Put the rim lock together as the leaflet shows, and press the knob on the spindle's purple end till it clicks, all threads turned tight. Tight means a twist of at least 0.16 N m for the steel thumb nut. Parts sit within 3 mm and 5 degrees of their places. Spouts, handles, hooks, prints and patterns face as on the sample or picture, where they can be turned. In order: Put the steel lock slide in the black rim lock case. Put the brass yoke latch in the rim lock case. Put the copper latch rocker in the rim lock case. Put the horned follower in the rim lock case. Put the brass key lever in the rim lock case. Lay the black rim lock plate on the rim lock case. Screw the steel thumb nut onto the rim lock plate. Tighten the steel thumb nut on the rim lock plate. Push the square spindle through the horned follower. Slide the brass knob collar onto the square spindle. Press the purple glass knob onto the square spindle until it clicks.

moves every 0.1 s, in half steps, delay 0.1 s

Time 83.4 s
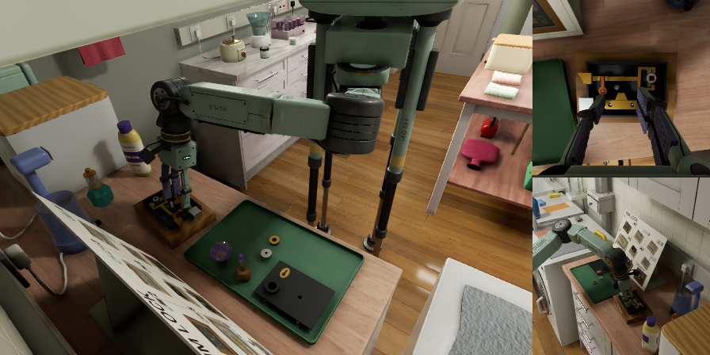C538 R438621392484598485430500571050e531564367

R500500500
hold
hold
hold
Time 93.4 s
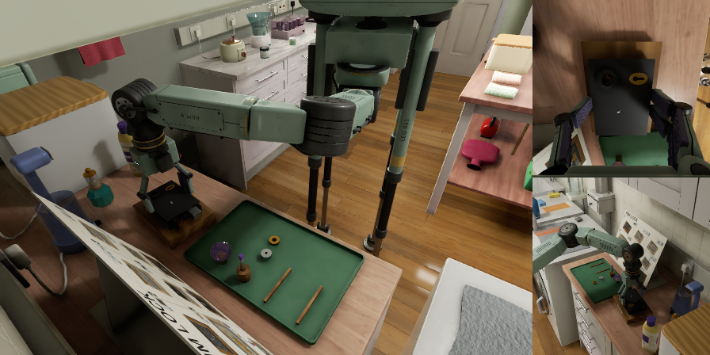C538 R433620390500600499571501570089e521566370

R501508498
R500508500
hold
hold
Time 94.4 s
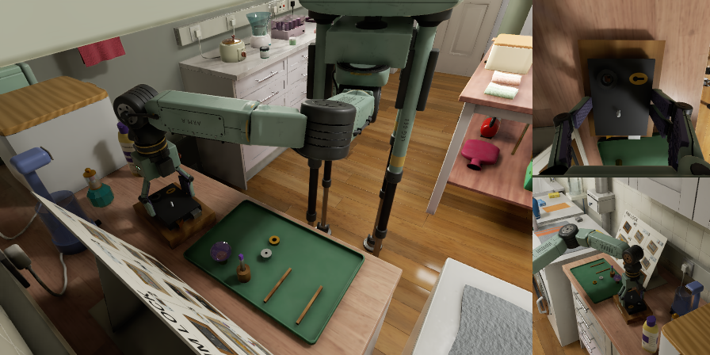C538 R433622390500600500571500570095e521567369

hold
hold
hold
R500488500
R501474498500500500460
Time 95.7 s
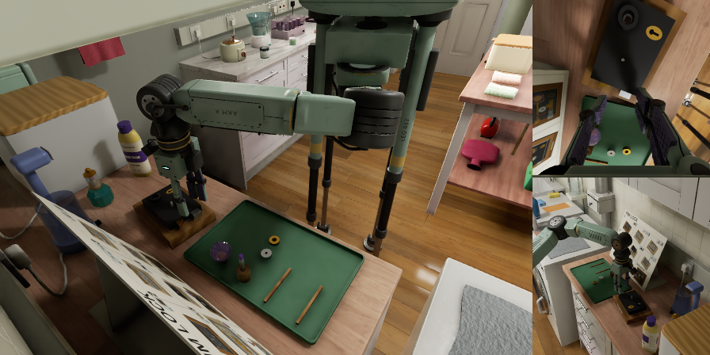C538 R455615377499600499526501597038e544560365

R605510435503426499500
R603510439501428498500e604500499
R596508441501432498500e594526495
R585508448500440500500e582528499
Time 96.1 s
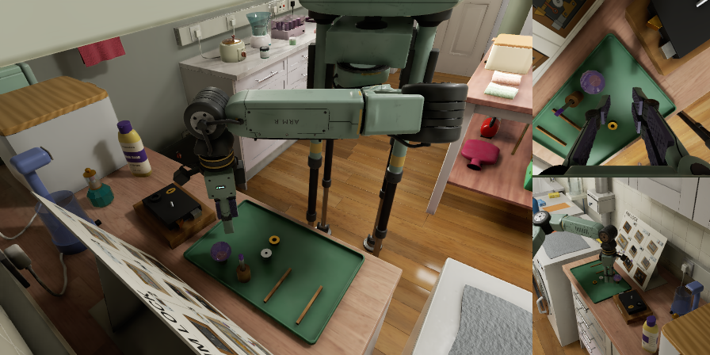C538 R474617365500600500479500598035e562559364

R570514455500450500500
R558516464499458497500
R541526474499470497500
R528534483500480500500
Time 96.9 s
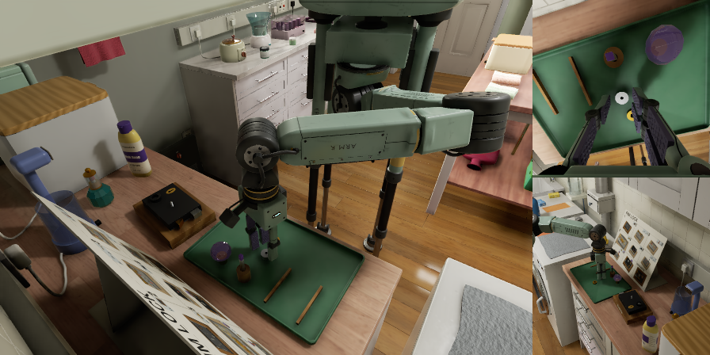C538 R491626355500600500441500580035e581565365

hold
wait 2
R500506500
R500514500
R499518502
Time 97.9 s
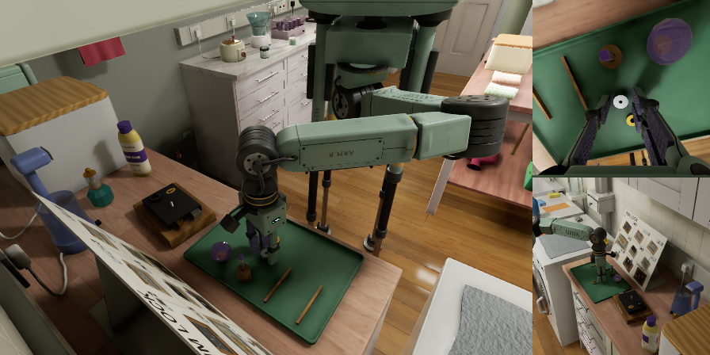C538 R491630355500600500441500581035e581567365

R500500500500500500483
hold
hold
hold
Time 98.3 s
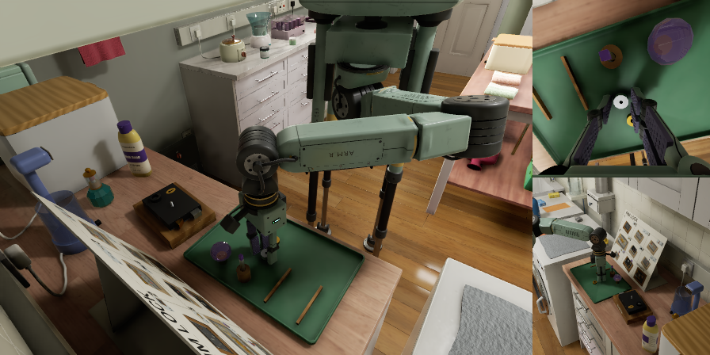C538 R491630355500600500441500581027e581567365

hold
hold
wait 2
R500486500
R497470501
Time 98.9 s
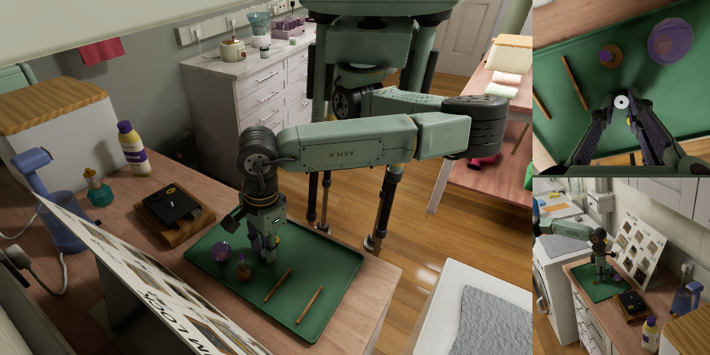C538 R491630355500600500441500581022e581567365

R492452504500492500500
R483442511501482498500
R466452518501466498500
R448468528500450500500e451486494
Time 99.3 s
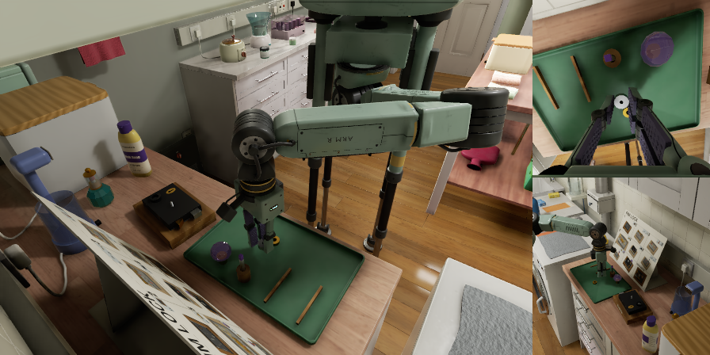C538 R489619356500600500434500575022e577560366

R431482539500432500500e436500489
R419486547500418500500e422506487
R413488552500410500500e412500492
R411488551500408500500e411492501
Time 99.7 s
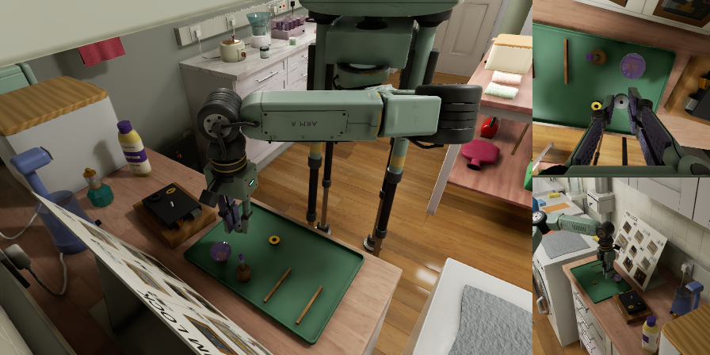C538 R473615365501600500405501531022e561560364

R408488552499406502500e407500503
R408488552499406502500e407494510
R412488550500410500500e410484520
R419488547500416500500e416500519
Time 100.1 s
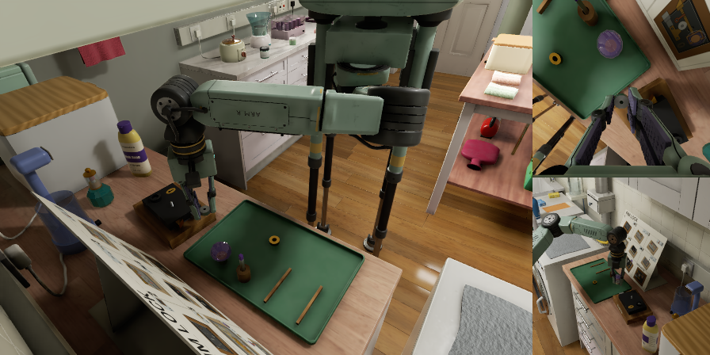C538 R454613376501600500407501464022e541558366

R426490542499426502500e426506518
R442496533499438502500e442498519
R452498528499448502500
R464506522500462500500
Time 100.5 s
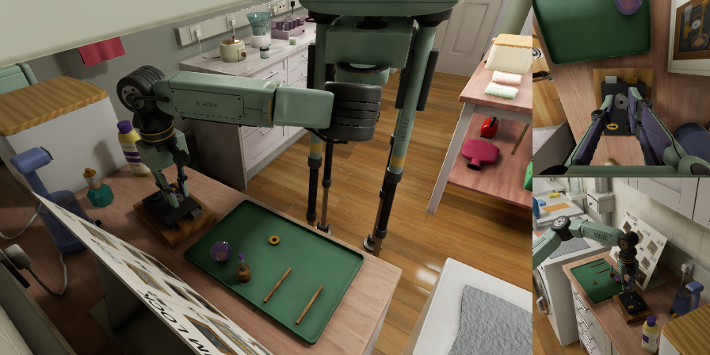C538 R440611384501600500433500426022e529558369

R478514512500478500500
R491516503502490501500
R499510502
hold
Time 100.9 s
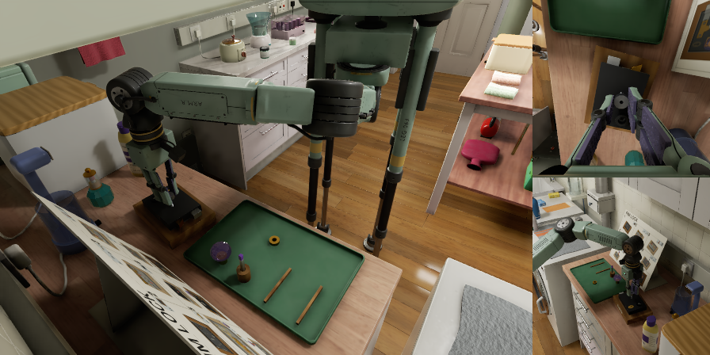C538 R435613387501600500449500414022e524558371

R500500500
hold
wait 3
R500502500497500501500
R501504498
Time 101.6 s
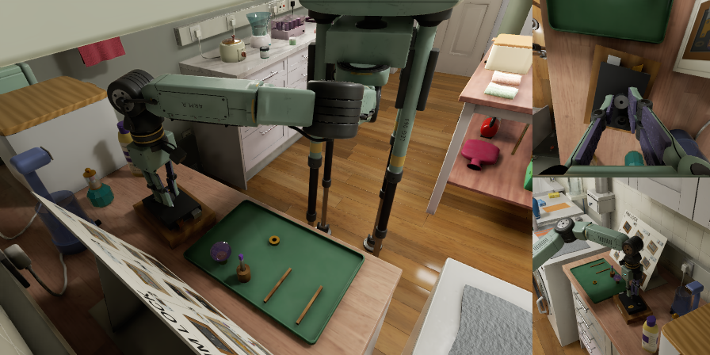C538 R435614387500600500449500414022e524559371

R502506497
R501510498
R500512500
R500500500
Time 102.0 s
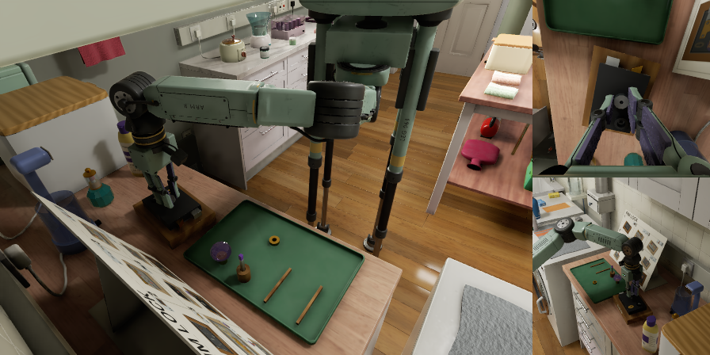C538 R435615387500600499449499414022e524559371

hold
hold
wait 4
R501504503
R501508503
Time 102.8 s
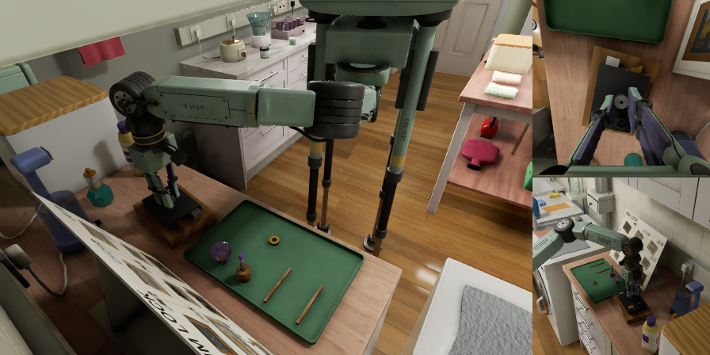C538 R435615387500600499449499414022e524559371

R501512503
R500496500
hold
R500492500
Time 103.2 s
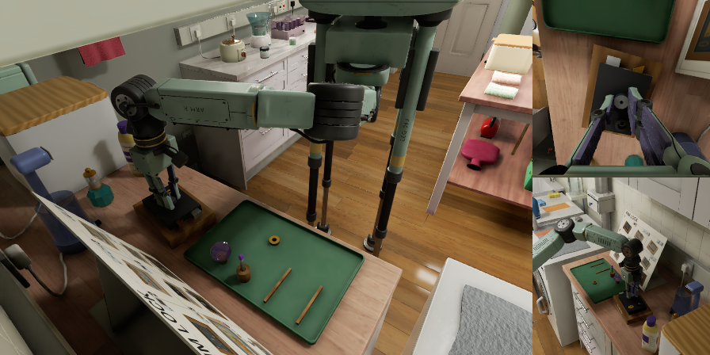C538 R435615387500600499449499414022e524559371

hold
hold
hold
R500496500
hold
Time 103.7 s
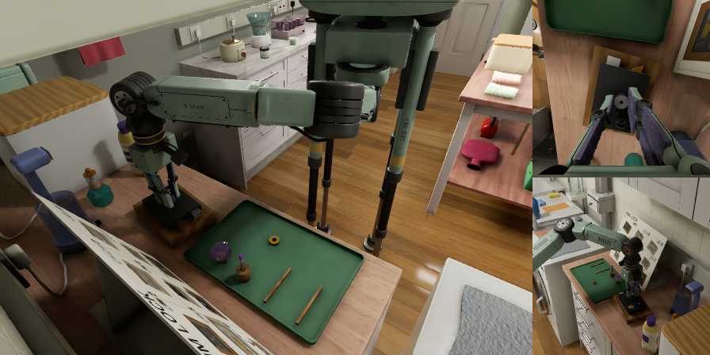C538 R435615387500600499449499414022e524559371

R500496500
R500498500501502498500
hold
R500500500500500500500
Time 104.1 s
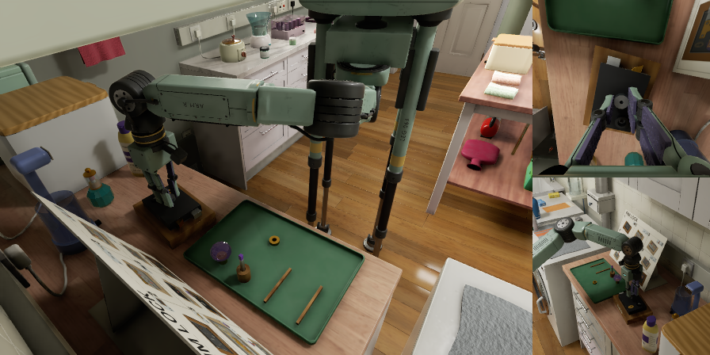C538 R435614387500600500448500414022e524558371

hold
R500500500
R500504500
R500506500
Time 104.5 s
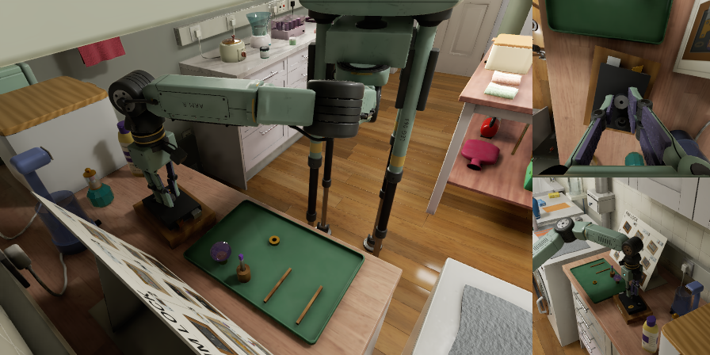C538 R435614387500600500448500414022e524558371

R500508500
R500508500
R500510500
R500510500
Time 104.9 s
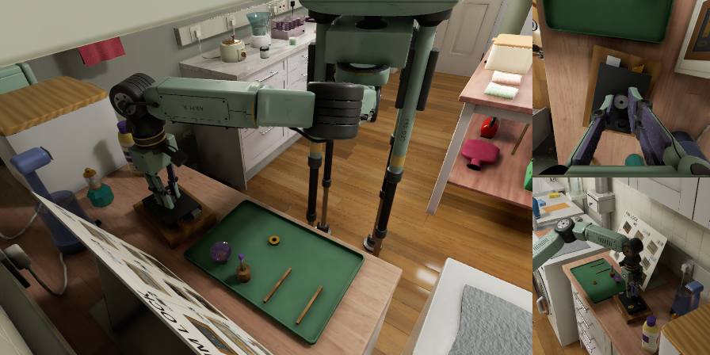C538 R435616387500600500448500414022e524559371

R500508500
R500506500
R500506500
R500500500
hold
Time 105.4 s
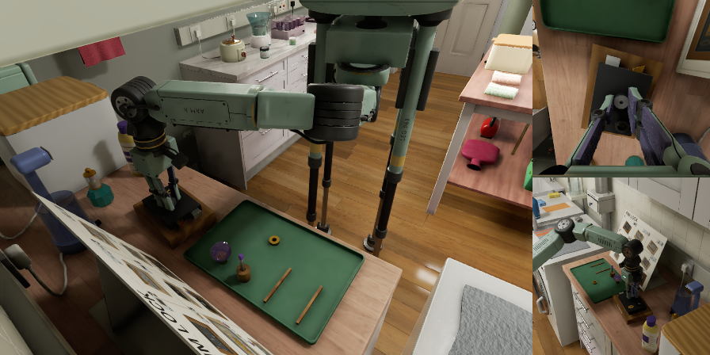C538 R435617387500600500448500414022e524560371

hold
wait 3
R500500500500526500490
R500500500501558498500
R500500500503588499500
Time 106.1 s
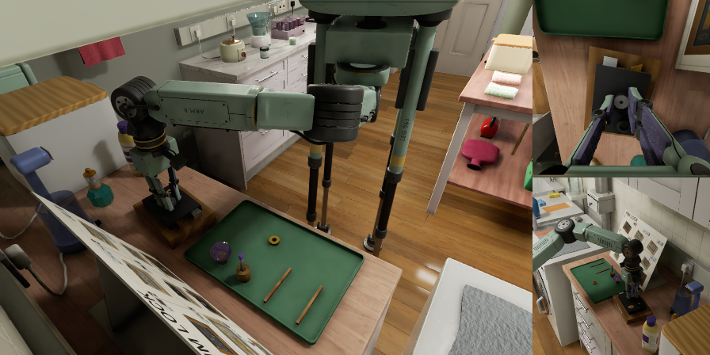C538 R435617387500600499438500422022e524560371

R501500498502608501500
R501500498502618501500
R501500498500618500500
R500500500500620500500
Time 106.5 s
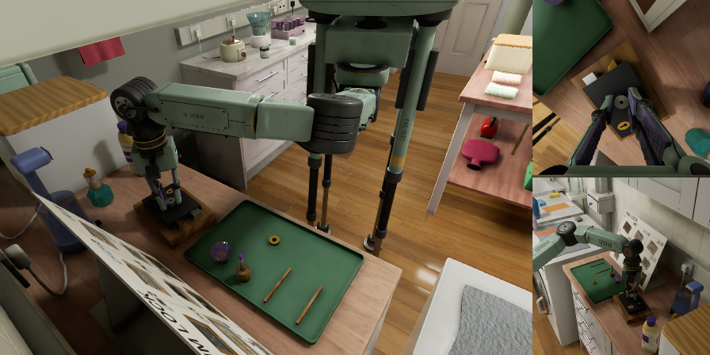C538 R435617387500600500401500489022e523564369

R500500500502622501500
R501500498502620501500
R501500498500622500500
R501500498500622500500
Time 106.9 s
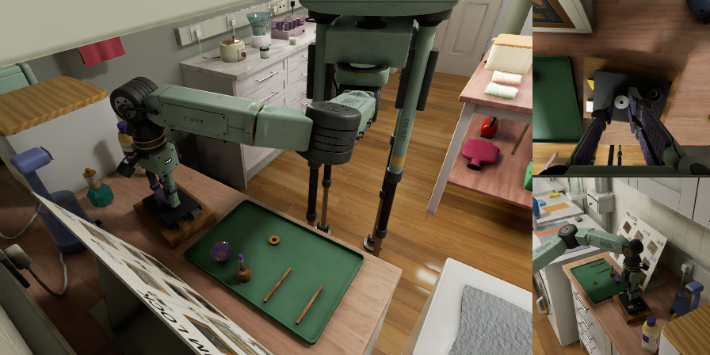C538 R435617387500600500429500570022e523568368

R501500498502620501500e496524495
R500500500502620501500
R500500500502620501500
R500500500500622500500e502492501
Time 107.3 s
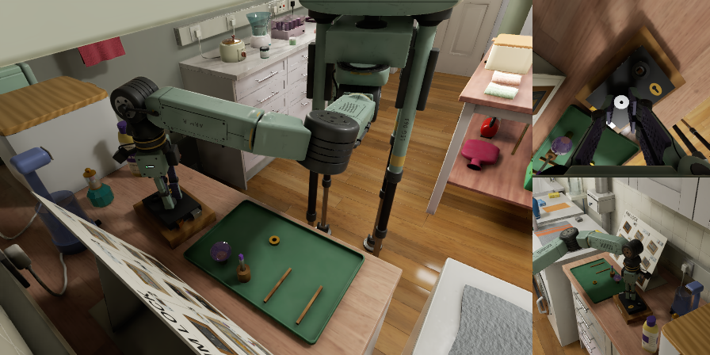C538 R435617387500600500509500600022e522573367

R501500498501620498500
R501500498501618498500
R501500498500618500500
R500500500500618500500e499496502
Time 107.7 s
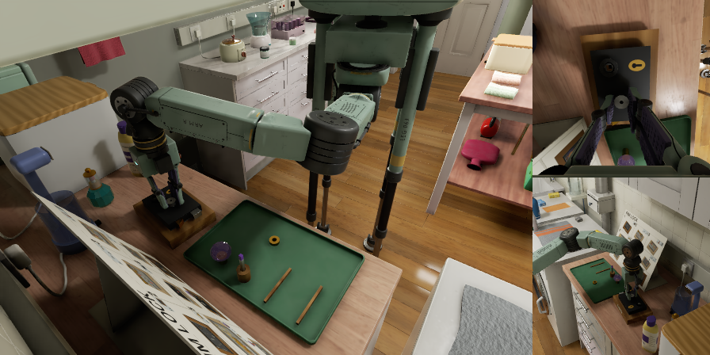C538 R435617387500600500583500555022e522573367

R500500500501618498500e502482504
R501502498500622500500
R501502498500618500500
R501502498501622498500
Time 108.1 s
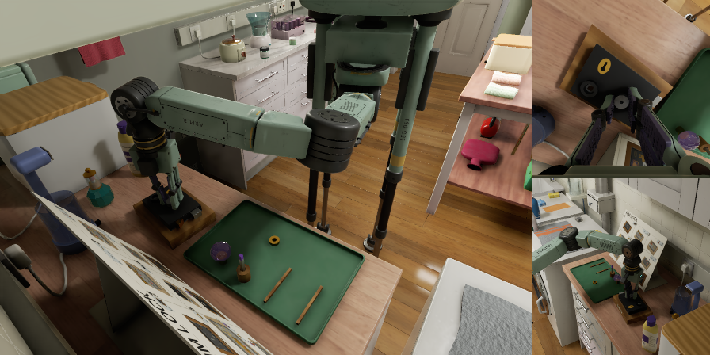C538 R435617387500600500596500471022e522572368

R500502500500620500500e500500500
R500502500500622500500e503486502
R501502498500616500500
R501502498500596500500
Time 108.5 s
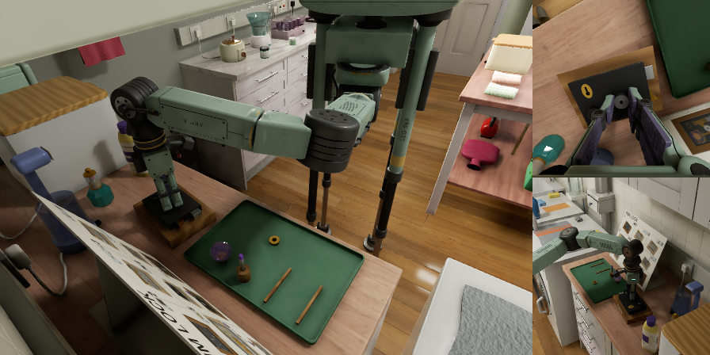C538 R435617387500600500539500408022e522572368

R501502498500574500500
R500502500500542500500
R500502500500516500500
hold
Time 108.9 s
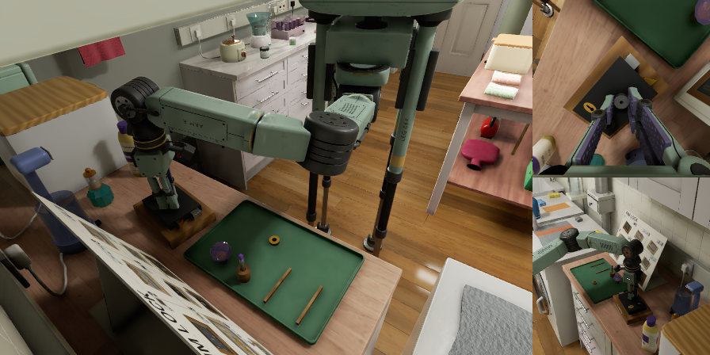C538 R435617387500600500495500400022e522573367

hold
R500502500500500500510
R500502500500500500509
hold
hold
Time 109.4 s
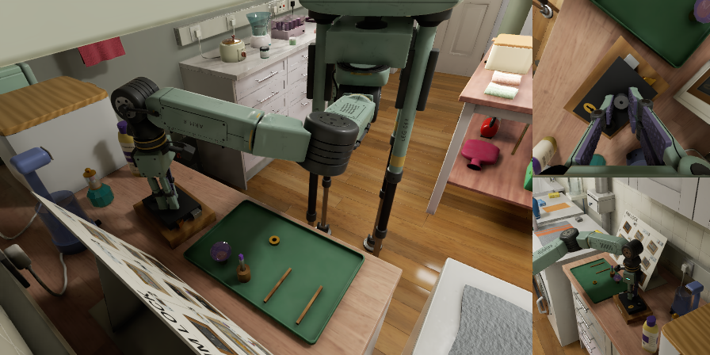C538 R435618387500600500494500400029e522574367

R500498500500496500500
R500498500500474500500
R500500500500446500500
R500500500500414500500
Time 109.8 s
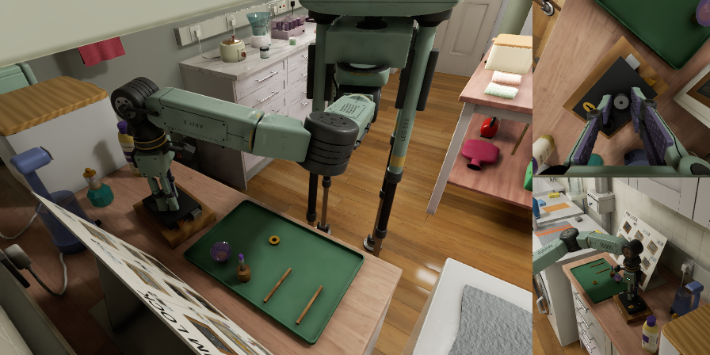C538 R435618387500600500507500400031e522573368

R500500500500392500500
R500500500500382500500
R500500500500380500500
R500500500500382500500
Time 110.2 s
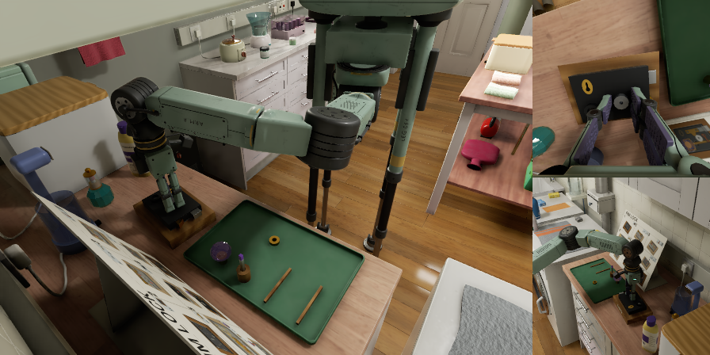C538 R435618387501600500569499427031e522570368

R500500500500382500500
R500500500500380500500
R500498500500382500500
R501500498500380500500
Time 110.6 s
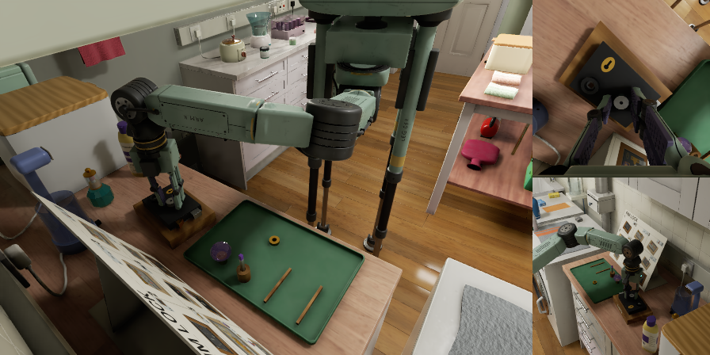C538 R435618387500600500598500517031e523565369

R500500500500382500500
R500500500498380499500
R500498500498380499500
R500500500500380500500e500498500
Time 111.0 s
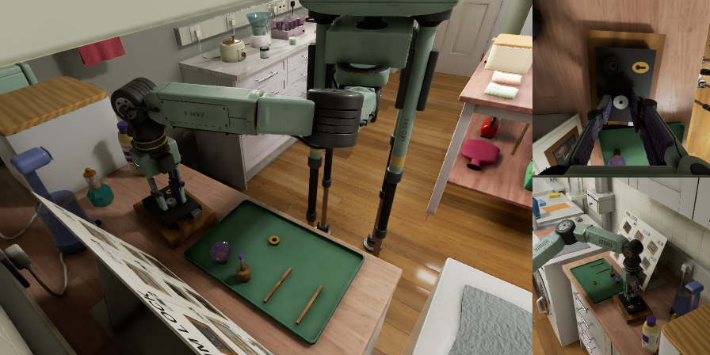C538 R435618387501600500550500586031e524560371

R500500500500380500500
R500502500500380500500e502494501
R500498500500380500500e501504498
R500500500500382500500
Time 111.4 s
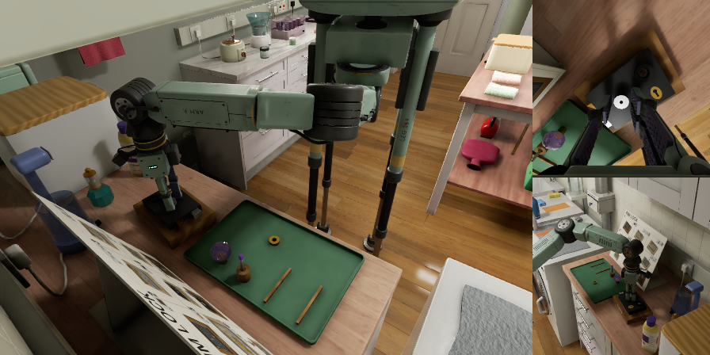C538 R435618387501600500475500597031e524559371

R500502500498382499500e498504499
R500498500498382499500e499506497
R500500500500378500500
R500500500500382500500e501506498
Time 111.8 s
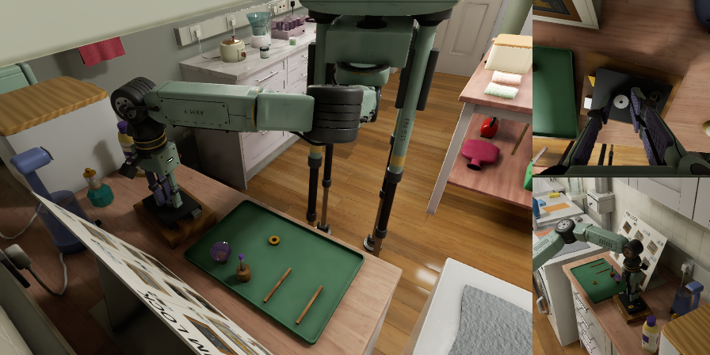C538 R435617387501600500409500542031e524560370

R500500500498382499500
R500502500500380500500e501490503
R500498500500384500500
R500500500500402500500
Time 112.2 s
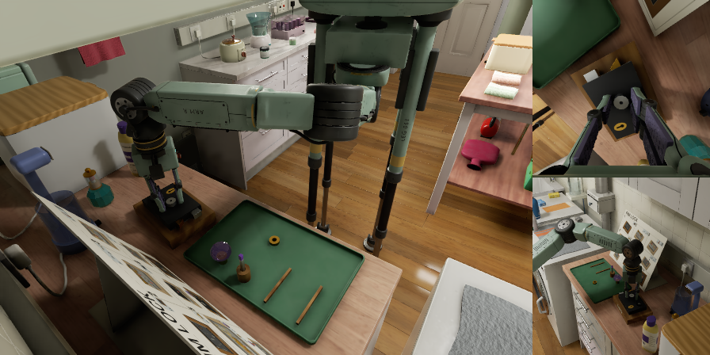C538 R435618387500600500415500448031e524558371

R500500500500428500483
R500500500500460500500
R500500500500486500500
R500500500
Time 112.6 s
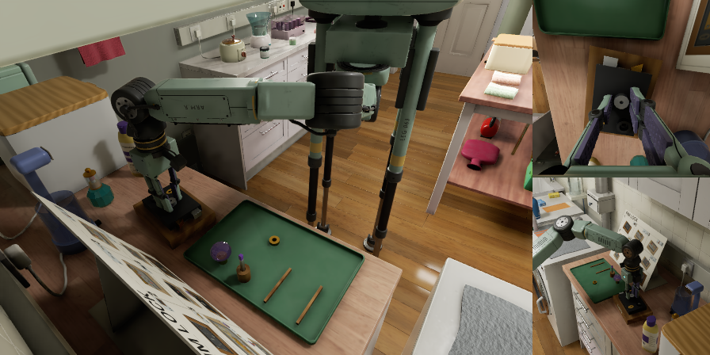C538 R435617387500600500445500416022e524555372

hold
hold
hold
hold
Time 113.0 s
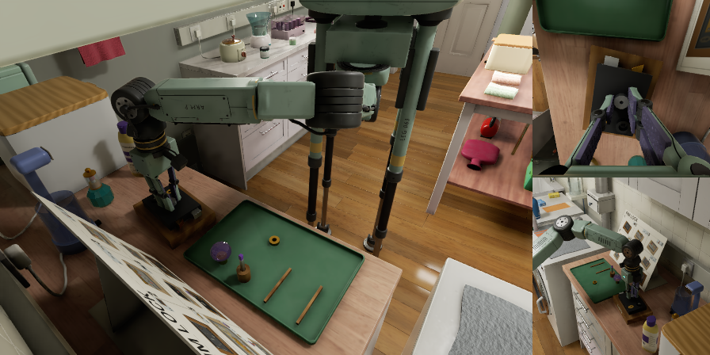C538 R435618387500600500445500416022e524555372

R500500500500528500500
R500500500500558500500
R500500500500586500500
R500500500500606500500
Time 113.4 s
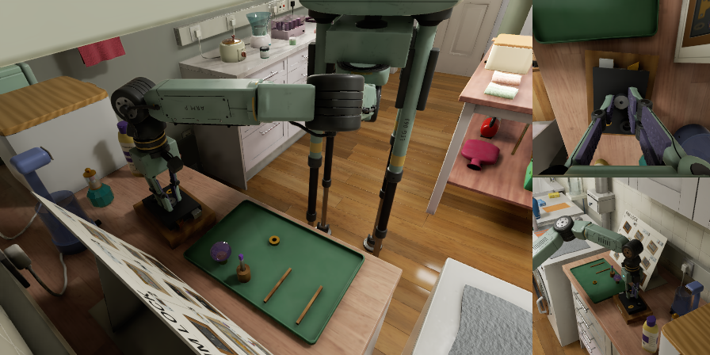C538 R435618387500600500424500435022e524558371

R500500500500616500500
R500500500500618500500
R500500500500618500500
R500500500500616500500
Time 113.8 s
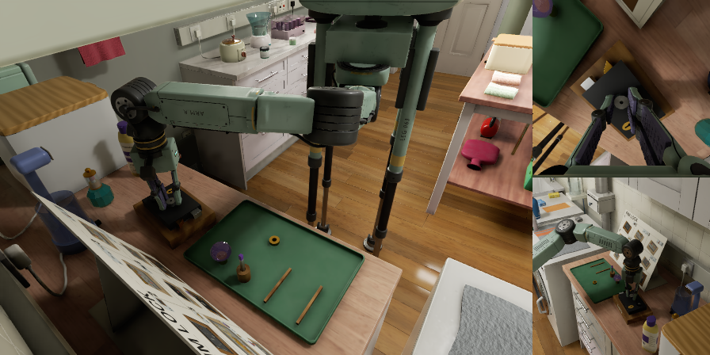C538 R435618387500600500400500504022e524562370

R500500500502618501500e496530492
R500500500502620501500
R500500500500620500500
R502500501500618500500
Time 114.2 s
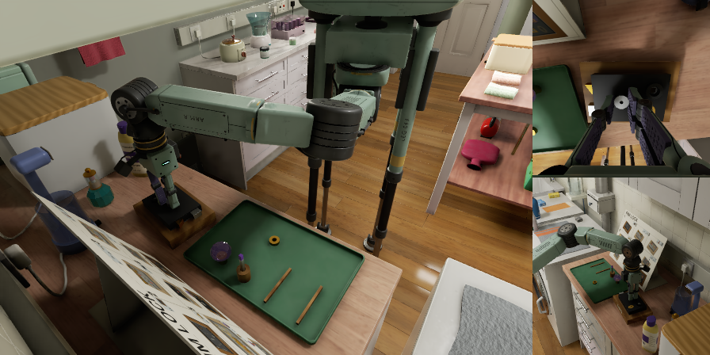C538 R435618387500600500439500579022e523567368

R502500501501618498500
R502500501501620498500
R502500501501620498500
R502500501501620498500
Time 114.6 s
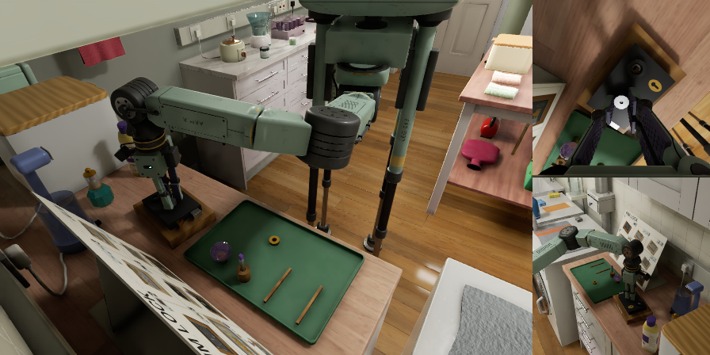C538 R435618387500600500532500595022e522572368

R502500501501620498500
R502500501501618498500e500500500
R502500501501618498500e502492501
R502502501501620498500
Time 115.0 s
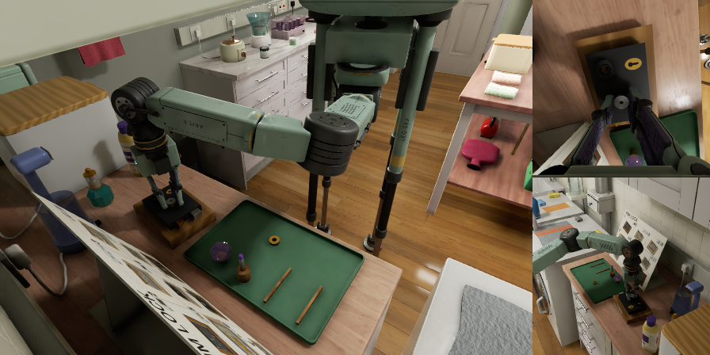C538 R435618387500600499593500536022e522572367

R502502501501618498500
R500502500501620498500
R500502500501618498500e501488503
R501502498501618498500
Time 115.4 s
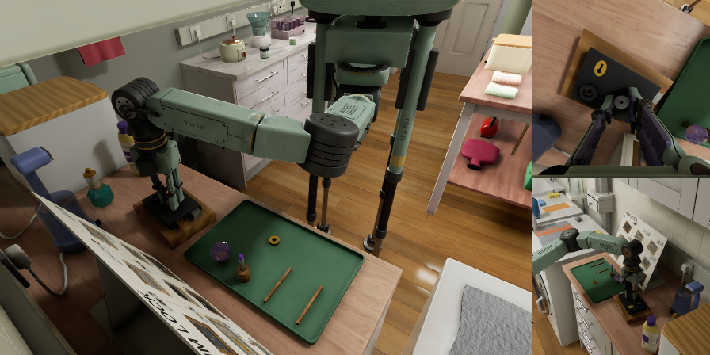C538 R435618387500600500588500452022e522573367

R501502498500620500500
R501502498500616500500
R500502500500596500500
R500502500500574500500
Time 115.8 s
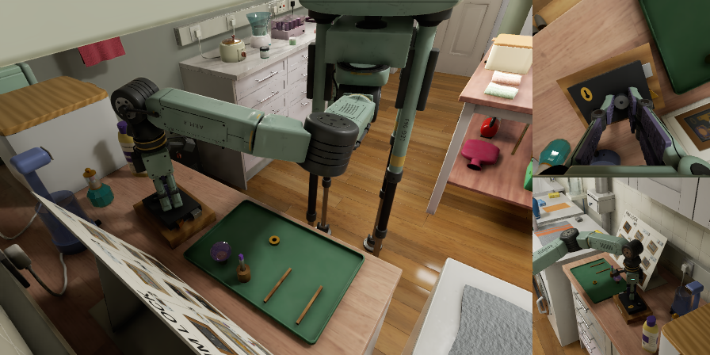C538 R435618387500600500522500403022e521575367

R500502500500542500500
hold
hold
R500502500500500500510
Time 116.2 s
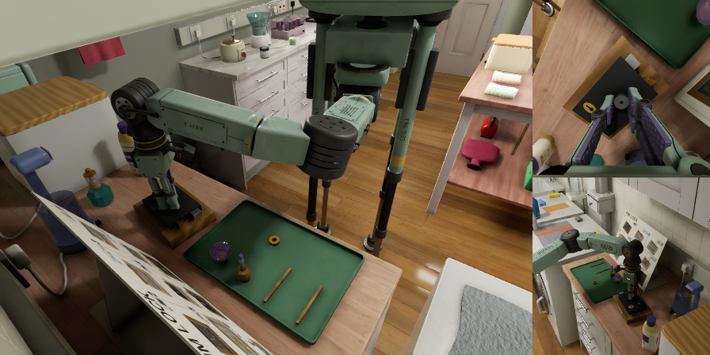C538 R435618387500600500497500400022e521575367

R500502500500500500509
R500500500
hold
R500498500500496500500
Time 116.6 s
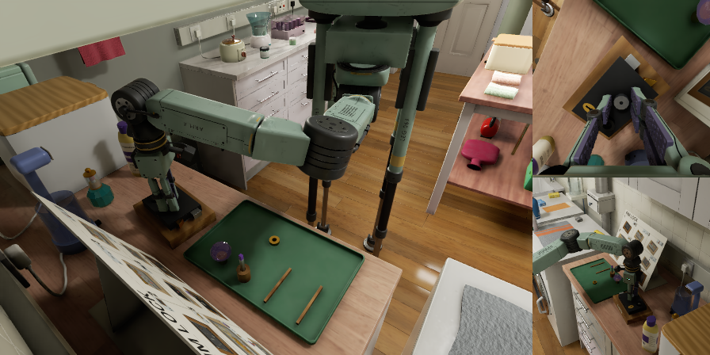C538 R435618387500600500497500400031e521575367

R500500500500472500500
R500500500500444500500
R500500500500414500500
R500500500500394500500
